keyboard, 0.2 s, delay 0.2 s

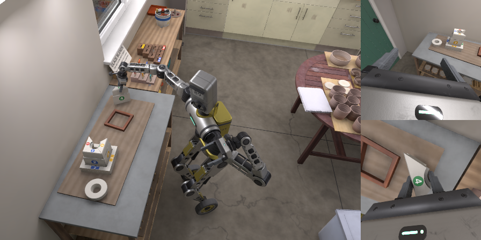R -413 1457 1572, -24 97 -10, -38 0 92, 40. L 185 1151 758, -89 36 -29, -20 25 95, 110. Base. Camera 1613, 3 75 66, 100 -4 0

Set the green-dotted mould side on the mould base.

R> d6 r42 s2 x10
